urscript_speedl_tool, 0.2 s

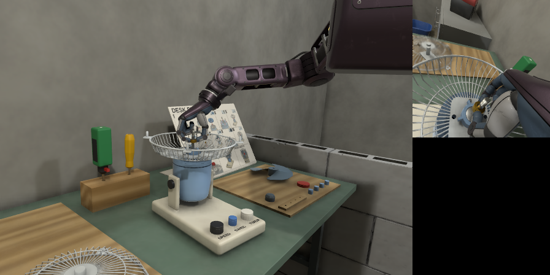R -32 161 725, 6 97 -24, -98 0 -22, 7, tips 14 23 91, 16 48 92, 5 37 54, -8 35 49, -18 35 44. Base. Camera 363, 1 20 98, 100 -4 0

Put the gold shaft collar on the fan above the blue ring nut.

speedl(in_tool([-0.006, 0.000, 0.024, 0.00, 0.00, 0.00]), a=5)
rq_move(255)
set_thumb([0.000, 0.000, 0.000])
set_index([0.000, 0.000, 0.000])
set_middle([0.000, 0.000, 0.000])
set_ring([0.000, 0.000, 0.000])
set_little([0.000, 0.000, 0.000])
set_base([0.000, 0.000, 0.00])
